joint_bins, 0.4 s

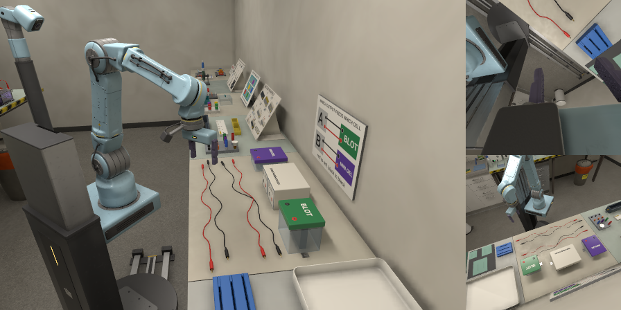R joints 90 8 5 104 -24 81 -108, 94 -409 349, 0 0 -100, 0 -100 0, 72. Torso joints 517. Base. Camera -526 -983 749, 74 51 -44, 56 -83 -2

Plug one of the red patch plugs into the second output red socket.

128 127 128 126 127 132 127 255 109 128 128 128
